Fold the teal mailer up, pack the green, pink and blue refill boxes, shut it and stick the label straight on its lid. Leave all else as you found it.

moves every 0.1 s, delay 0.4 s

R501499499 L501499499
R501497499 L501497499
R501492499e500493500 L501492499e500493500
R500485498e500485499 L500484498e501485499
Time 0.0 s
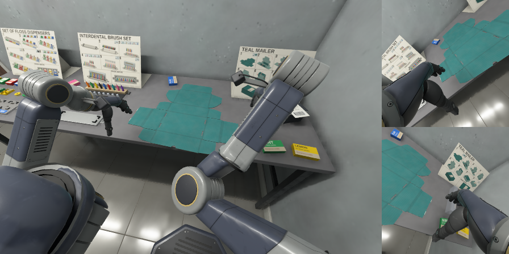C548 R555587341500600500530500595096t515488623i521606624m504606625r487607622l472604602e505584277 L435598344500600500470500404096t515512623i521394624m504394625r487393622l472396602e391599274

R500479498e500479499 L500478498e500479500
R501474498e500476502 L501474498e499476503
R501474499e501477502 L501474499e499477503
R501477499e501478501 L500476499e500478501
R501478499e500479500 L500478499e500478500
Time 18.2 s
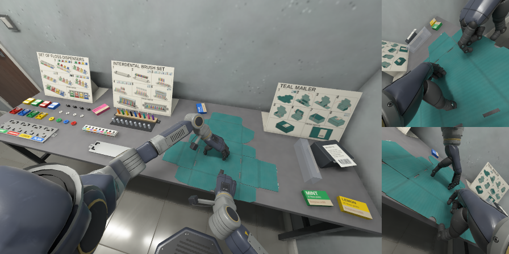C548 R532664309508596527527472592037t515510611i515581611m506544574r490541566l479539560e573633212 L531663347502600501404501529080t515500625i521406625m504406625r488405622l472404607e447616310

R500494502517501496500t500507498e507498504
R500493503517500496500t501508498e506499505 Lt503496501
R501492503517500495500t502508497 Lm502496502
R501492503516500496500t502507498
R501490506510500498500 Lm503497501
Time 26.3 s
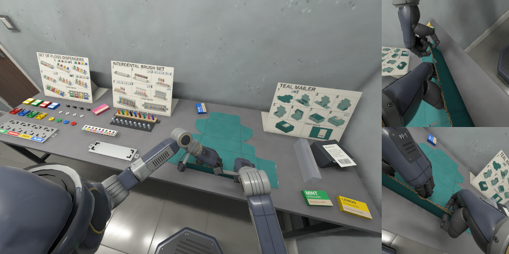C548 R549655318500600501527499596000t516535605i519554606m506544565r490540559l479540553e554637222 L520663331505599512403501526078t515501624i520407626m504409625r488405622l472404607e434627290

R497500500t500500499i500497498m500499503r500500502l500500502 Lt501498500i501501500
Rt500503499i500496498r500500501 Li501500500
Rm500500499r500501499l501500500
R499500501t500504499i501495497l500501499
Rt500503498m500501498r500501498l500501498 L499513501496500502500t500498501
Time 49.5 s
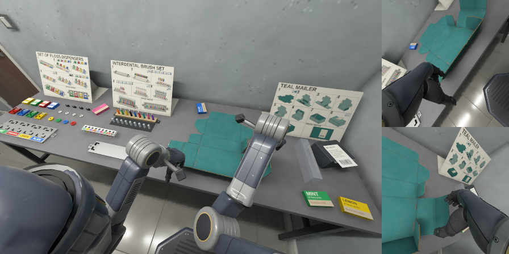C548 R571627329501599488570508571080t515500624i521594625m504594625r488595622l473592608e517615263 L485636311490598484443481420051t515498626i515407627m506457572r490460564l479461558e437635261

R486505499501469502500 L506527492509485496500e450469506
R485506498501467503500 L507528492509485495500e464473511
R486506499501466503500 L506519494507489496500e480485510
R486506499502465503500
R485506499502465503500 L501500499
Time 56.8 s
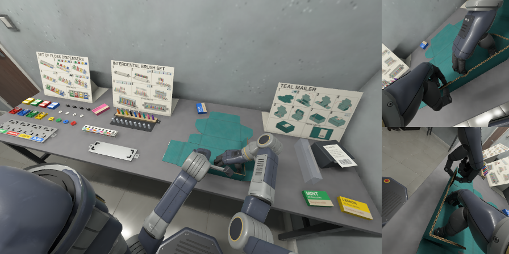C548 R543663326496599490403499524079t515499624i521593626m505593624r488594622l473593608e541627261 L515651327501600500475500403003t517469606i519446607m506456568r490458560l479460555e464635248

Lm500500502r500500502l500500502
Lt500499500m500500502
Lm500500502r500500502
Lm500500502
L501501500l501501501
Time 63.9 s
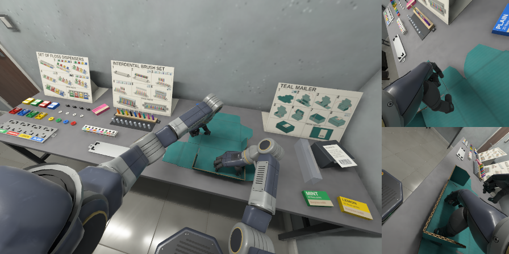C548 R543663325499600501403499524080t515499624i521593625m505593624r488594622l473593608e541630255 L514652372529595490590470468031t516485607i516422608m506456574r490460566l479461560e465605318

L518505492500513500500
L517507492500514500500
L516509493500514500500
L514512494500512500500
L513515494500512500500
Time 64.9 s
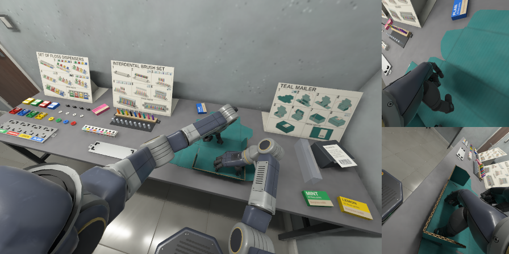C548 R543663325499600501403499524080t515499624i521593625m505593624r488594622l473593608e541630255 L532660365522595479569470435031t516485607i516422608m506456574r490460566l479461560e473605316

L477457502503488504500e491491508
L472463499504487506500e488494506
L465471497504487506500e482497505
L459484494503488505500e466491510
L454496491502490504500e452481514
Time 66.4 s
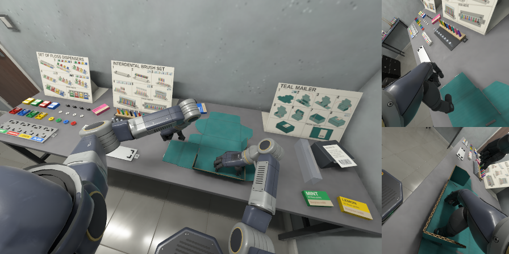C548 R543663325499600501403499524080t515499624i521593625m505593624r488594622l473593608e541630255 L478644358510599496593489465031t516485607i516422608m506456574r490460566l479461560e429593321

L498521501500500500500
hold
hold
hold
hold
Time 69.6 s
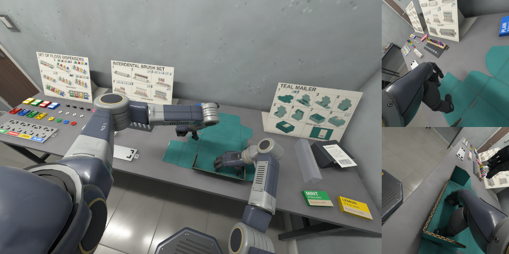C548 R543663325499600501403499524080t515499624i521594625m505593624r488594622l473593608e541630255 L499641362502600498580497440031t516485607i516422608m506456574r490460566l479461560e443574331

L498532506500494498500
L499520502
hold
hold
hold
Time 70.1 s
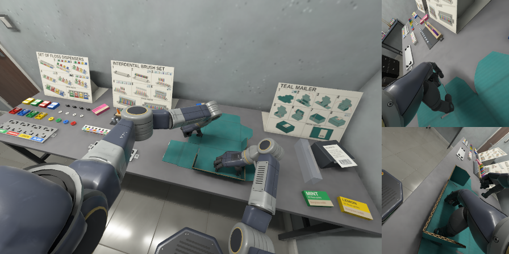C548 R543663325499600501403499524080t515499624i521594625m505593624r488594622l473593608e541630255 L502661375509599496594490466031t516485607i516422608m506456574r490460566l479461560e460586328

hold
hold
L499500500
hold
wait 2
L502508500
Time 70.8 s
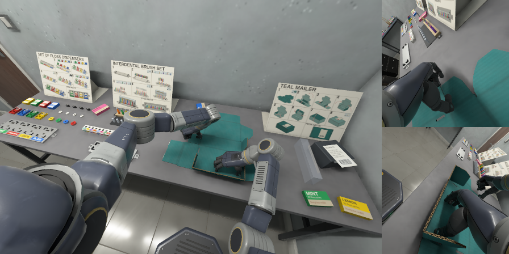C548 R543663325499600501403499524080t515499624i521594625m505593624r488594622l473593608e541630255 L502662376510599497594490467031t516485607i516422608m506456574r490460566l479461560e460587328

L504515499
L506513498
L506507498
L506502499
L505500499499500499500i499499500
L503499500497500493500
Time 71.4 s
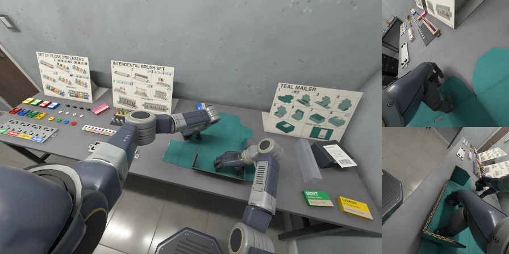C548 R543663325499600501403499524080t515499624i521594625m505593624r488594622l473593608e541630255 L502665375510599497594490467031t516485607i516422608m506456574r490460566l479461560e461588327

L501496500495500486500
L499494500494500483500
L499492500494500483500i500502500e470500500
L500490500496500490500i500503500e481496501
L502488500499500497500
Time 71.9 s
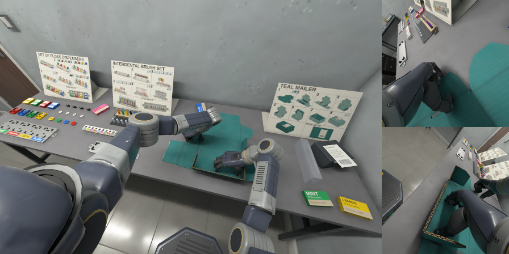C548 R543663325499600501403499524080t515499624i521594625m505593624r488594622l473593608e541630255 L505667375514599495593485467032t516485607i516420608m506456574r490460566l479461560e462589327

L504488499501500501500i500504500
L506487499501500504500
L508487498501500505500i501505499
L509489498502500504500i500503499
L510490498501500503500i500499500
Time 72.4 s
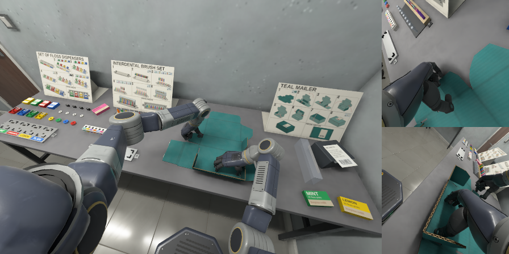C548 R543663325499600501403499524080t515498624i521593625m505593624r488594622l473593608e541630255 L505661375535593487588463469033t516485607i515419609m506456574r490460566l479461560e450588328

L511491498
L513493497
L515496496i500499500
L516497496
L516498496500501500500
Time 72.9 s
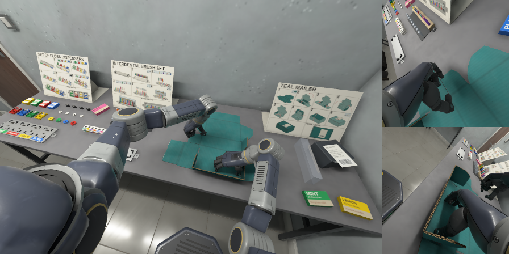C548 R543663325499600501403499524080t515499624i521593625m505593624r488594622l473593608e541630255 L509655374529595490590469468030t516485607i516423608m506456574r490460566l479461560e454585329

L517499495500505500500e512496500
L517501494500509500500e510496500
L518503493500512500500
L518505492500513500500
L517507492500514500500
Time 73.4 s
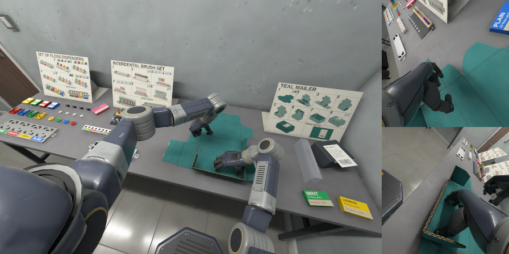C548 R543663325499600501403499524080t515499624i521594625m505593624r488594622l473593608e541630255 L517652372529595489590469468031t516485607i516421608m506456574r490460566l479461560e461584329

L516509493500514500500
L515512494500513500500
L512515494500511500500
L509516495500511500500
L505512497500510499500
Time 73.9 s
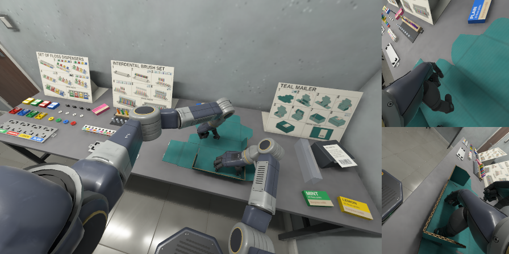C548 R543663325499600501403499524080t515499624i521594625m505593624r488594622l473593608e541630255 L526654367526595483580469449031t516485607i516421608m506456574r490460566l479461560e466584328

L495492501500503499500e491494504
L485470504501495501500e483484508
L479458504502490503500e483480509
L477458502503488504500
L471463500504487505500
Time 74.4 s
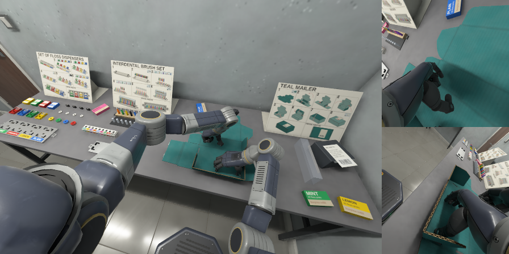C548 R543663325499600501403499524080t515499624i521594625m505593624r488594622l473593608e541630255 L532661364522595478567469433031t516485607i516421608m506456574r490460566l479461560e469587327

L465471496504487506500
L459484493502489506500e472493502
L454497491501491505500e465499499
L452503490501492504500e462503496
L452505490501492503500e461505493
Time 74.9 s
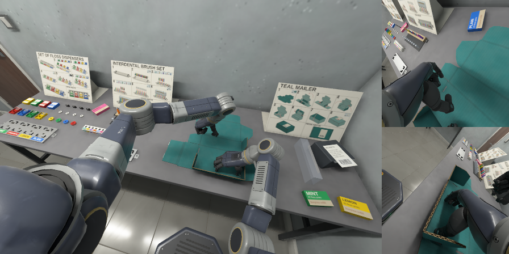C548 R543663325499600501403499524080t515499624i521594625m505593624r488594622l473593608e541630255 L520642366520597486579476444031t516485607i516421608m506456574r490460566l479461560e459578331

L453506490501493503500e461497492
L454508490501493504500e465492492
L460514492501494503500e472498491
L469523494500495502500e478507490
L480530497500497502500e490513493
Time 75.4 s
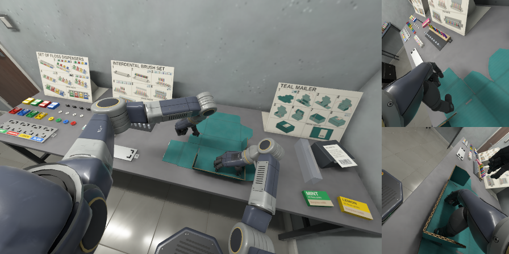C548 R543663325499600501403499524080t515499624i521594625m505593624r488594622l473593608e541630255 L495638361514599494590485458031t516485607i516421608m506456574r490460566l479461560e439578330

L490535500e497516495
L495537501e502517496
L496534501e503515496
L498520500
L500506500
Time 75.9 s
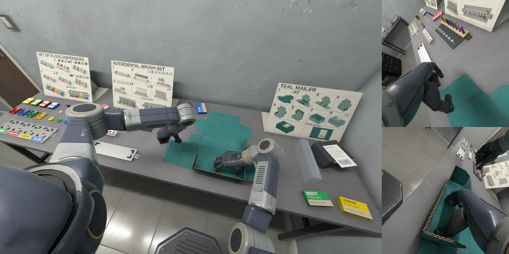C548 R543663325499600501403499524080t515498624i521593625m505593624r488594622l473593608e541630255 L475649358510599496594489467031t516485607i516421608m506456574r490460566l479461560e425579325

hold
hold
hold
hold
L502500500
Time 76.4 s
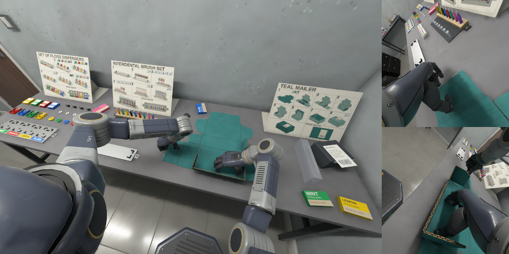C548 R543663325499600501403499524080t515498624i521593625m505593624r488594622l473593608e541630255 L473662358510599496594490467031t516485607i516421608m506456574r490460566l479461560e426585323

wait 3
L501478500
L501456500e491479503
L500448500e492474504
L500453500e494477503
L501471500e497485502
hold
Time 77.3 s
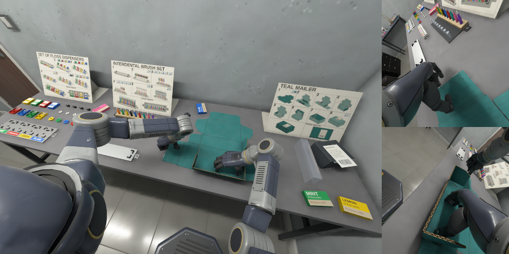C548 R543663325499600501403499524080t515498624i521593625m505593624r488594622l473593608e541630255 L473659358510599496594490467031t516485607i516421608m506456574r490460566l479461560e425584323

hold
hold
hold
hold
L528499501501511502500
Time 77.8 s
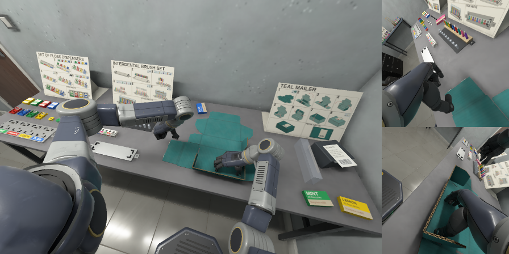C548 R543663325499600501403499524080t515499624i521593625m505593624r488594622l473593608e541630255 L473639358510599497594490467031t516485607i516421608m506456574r490460566l479461560e423574325

L555498503503521504500
L564500507503523505500e553494517
L558505511502518504500e551495512
L539515521501502501500e541506505
L520527530499487497500e533516500
L506533533498479495500e527520497
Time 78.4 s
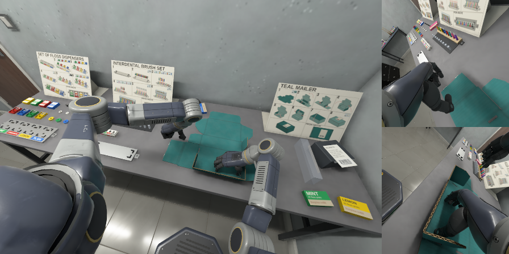C548 R543663325499600501403499524080t515498624i521593625m505593624r488594622l473593608e542630255 L485639359506600497588493453031t516485607i516421608m506456574r490459566l479461560e432574328

L499535529498479495500e523520495
L498535517499486497500e518518494
L499532506500494498500e512516495
L499520501
hold
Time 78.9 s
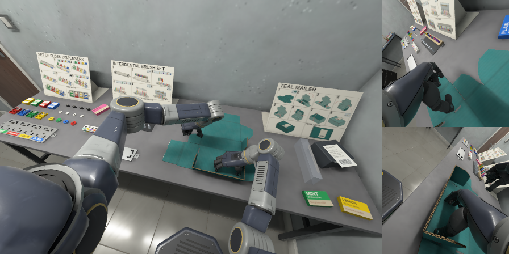C548 R543663325499600501403499524080t515499624i521594625m505593624r488594622l473593608e541630255 L502651372507600496591492459031t516485607i516421608m506456574r490459566l479461560e457580330

hold
hold
hold
hold
L500501500
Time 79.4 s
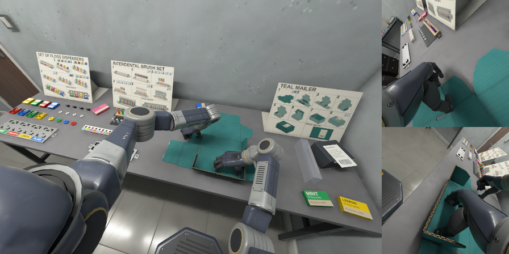C548 R543663325499600501403499524080t515499624i521594625m505593624r488594622l473593608e541630255 L502662375510599497594490467031t516485607i516421608m506456574r490460566l479461560e460585329

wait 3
L501508500
L502515500499500501500
L505512499
L507506499500500500500
L506502499
L505500499500500499500
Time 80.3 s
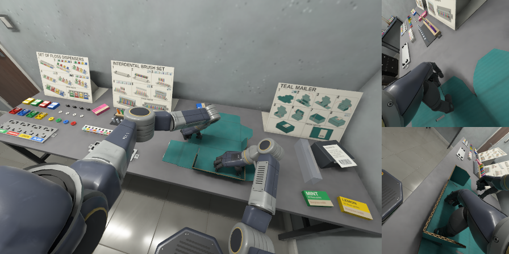C548 R543663325499600501403499524080t515499624i521594625m505593624r488594622l473593608e541630255 L502664375510599497594489467031t516485607i516421608m506456574r490460566l479461560e461586329

L502498499497500493500
L500496500495500486500
L499494501494500483500
L499492501494500483500i500502500e470499501
L500490500496500489500
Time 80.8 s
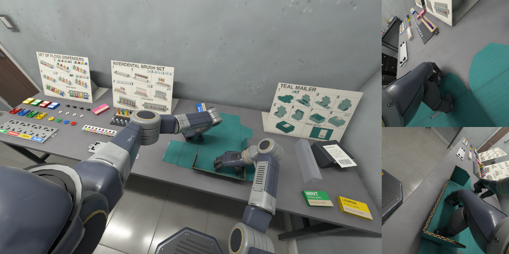C548 R543663325499600501403499524080t515499624i521594625m505593624r488594622l473593608e541630255 L505667375510599496594490467032t516485607i516421608m506456574r490459566l479461560e464587327

L502488499499500497500i500503500
L505488499501500502500
L506488499501500504500
L508487498501500504500
L510488497501500504500i501504499
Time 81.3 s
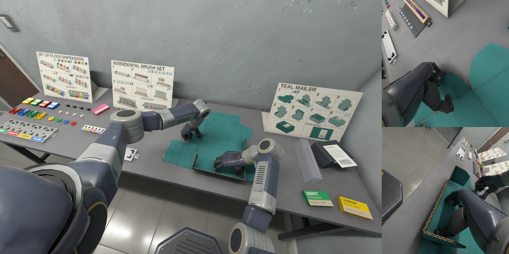C548 R543663325499600501403499524080t515498624i521593625m505593624r488594622l473593608e541630255 L505663375535593487588463470032t516485607i515420608m506456574r490459566l479461560e450587328

L510490498501500503500i500501499
L511492498i500499500
L513493497
L515495496
L516497496
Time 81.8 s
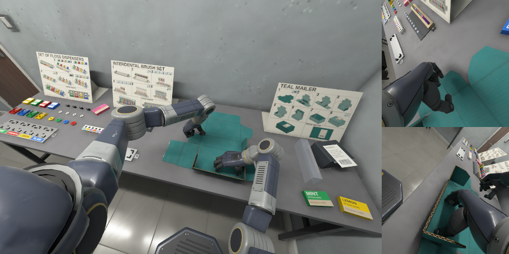C548 R543663325499600501403499524080t515498624i521593625m505593624r488594622l473593608e541630255 L508656374530595489589468469031t516485607i516422608m506456574r490460566l479461560e453584329

L516498496500501500500e513496500
L517500495500505500500e512496500
L517501494500509500500
L518503493500512500500
L518504493500513500500
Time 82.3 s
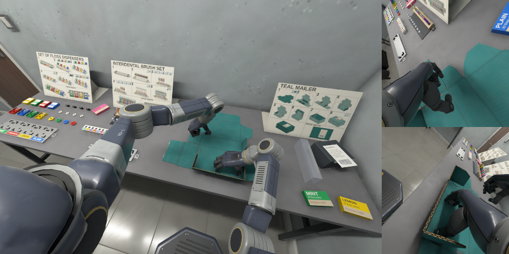C548 R543663325499600501403499524080t515499624i521594625m505593624r488594622l473593608e541630255 L515652372529595489590469469031t516485607i516421608m506456574r490460566l479461560e459582330

L517507492500514500500
L516510492500514500500
L515513493500513500500
L512514495500511500500
L509515495500511500500
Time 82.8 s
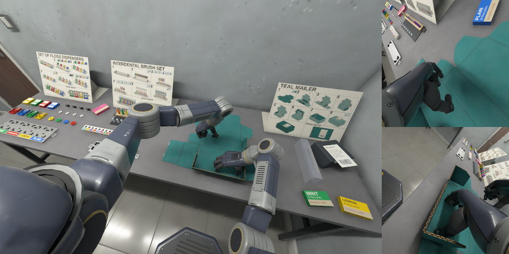C548 R543663325499600501403499524080t515499624i521594625m505593624r488594622l473593608e541630255 L524653369527595484583469454031t516485607i516421608m506456574r490460566l479461560e465581329

L505513497500510500500
L495492501500503500500e490493503
L485469505501495500500e481483508
L479458505502490502500e481479509
L477458502503488504500e484480507
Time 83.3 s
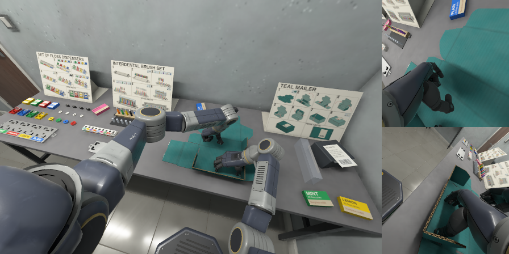C548 R543663325499600501403499524080t515499624i521594625m505593624r488594622l473593608e541630255 L531660365522595478570469435031t516485607i516421608m506456574r490459566l479461560e469585328

L471463499504487506500e483482506
L465471496504487507500e478486504
L458484493502489505500e470494502
L454496492501491504500e463499499
L452503490501492504500e461502496
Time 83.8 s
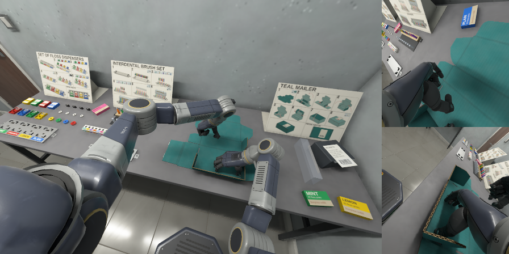C548 R543663325499600501403499524080t515499624i521594625m505593624r488594622l473593608e541630255 L524645366521596483576473440031t516485607i516421608m506456574r490460566l479461560e462577331

L452505489501492504500e463503494
L453506490501492504500e464503492
L455508490501493503500e465504490
L460515492501494503500e470507489
L468523494501496503500e479510490
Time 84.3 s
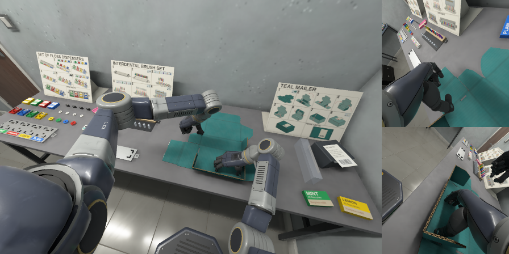C548 R543663325499600501403499524080t515499624i521594625m505593624r488594622l473593608e541630255 L500638362515599492588483455031t516485607i516421608m506456574r490459566l479461560e444574331

L480530497500498502500e488513492
L490535500e498516495
L495536501500499500500e501516496
L496534501e502515496
L498521500
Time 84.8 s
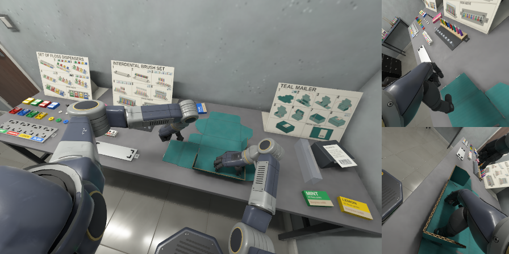C548 R543663325499600501403499524080t515498624i521593625m505593624r488594622l473593608e541630255 L477645358510599496593489466031t516485607i516421608m506456574r490459566l479461560e426577326

hold
hold
hold
hold
L516498513
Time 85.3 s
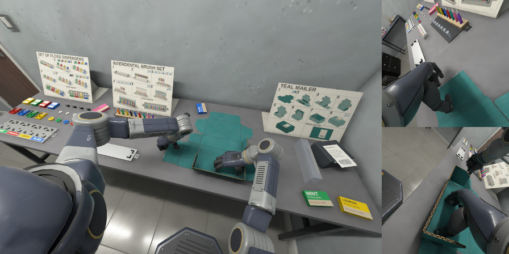C548 R543663325499600501403499524080t515498624i521593625m505593624r488594622l473593608e541630255 L473662358510599496594489467031t516485607i516421608m506456574r490459566l479461560e426585323

L531496526
L536496531
L536496530e544495512
R502514497 L536497527e545494509
L535498524
L532504512
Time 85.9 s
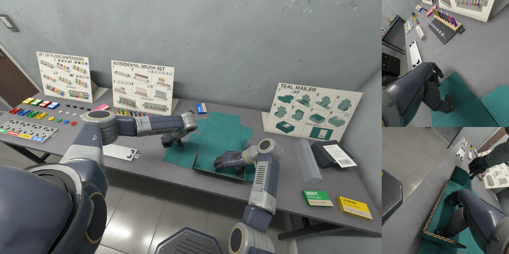C548 R543663325499600501403499524080t515498624i521593625m505593624r488594622l473593608e541630255 L479661364510599496594489467031t516485607i516421608m506456574r490459566l479461560e434585326

L527510500
L516508496
hold
L500500500
hold
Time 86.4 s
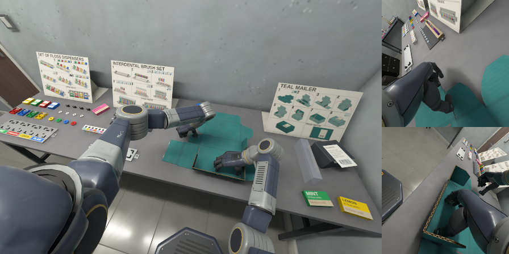C548 R543663325499600501403499524080t515498624i521593625m505593624r488594622l473593608e541630255 L498661376509599496594490468031t516485607i516421608m506456574r490459566l479461560e457584329

L501502500
L503508500500501500500
L506513499
L507511498
L507506498501500500500
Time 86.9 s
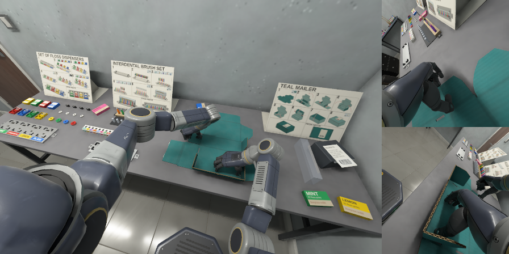C548 R543663325499600501403499524080t515499624i521594625m505593624r488594622l473593608e541630255 L502663375510599496594490467031t516485607i516421608m506456574r490459566l479461560e461585329

L506502499
L505502498499500498500
L504500499497500492500
L502497499495501486500i500503500e475498504
L501495499494501483500
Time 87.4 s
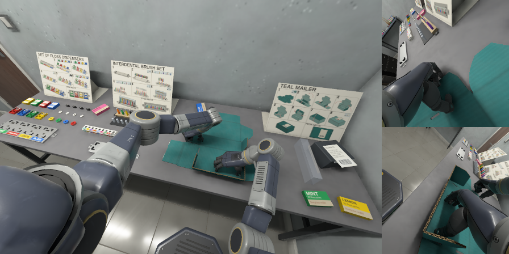C548 R543663325499600501403499524080t515499624i521594625m505593624r488594622l473593608e541630255 L504667375509600497594490467032t516485607i516421608m506456574r490460566l479461560e464588327

L501493500494500483500i501505500
L502490500496500489500
L503488499i501506500
L506487498500501501500
L508487498501500503500
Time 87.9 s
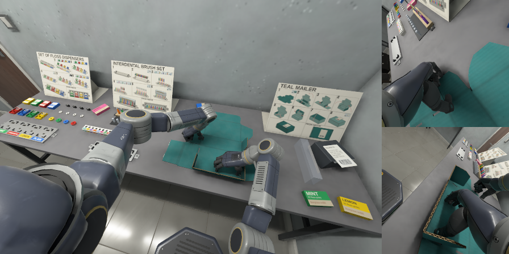C548 R543663325499600501403499524080t515498624i521593625m505593624r488594622l473593608e541630255 L506665375526596491591473467033t516485607i515418608m506456574r490459566l479461560e456587328

L510487497501500504500i500505499
L511488496501500503500
L513490496501500502500
L514492496e511493502
L517494495499501500500i500505500e513493502
